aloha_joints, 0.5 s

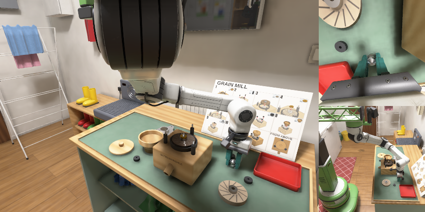R joints -45 62 103 93 -60 -79 -53, 768 -74 28, 0 0 -100, 1 100 0, 25. Torso joints 427. Camera 149 -194 516, 73 57 -38, 61 -79 -3
[-0.785, 1.082, 1.806, 1.618, -1.045, -1.375, -0.931, 0.27, 0.427]

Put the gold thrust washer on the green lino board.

[-0.788, 1.086, 1.802, 1.629, -1.048, -1.382, -0.935, 0.42, 0.427]
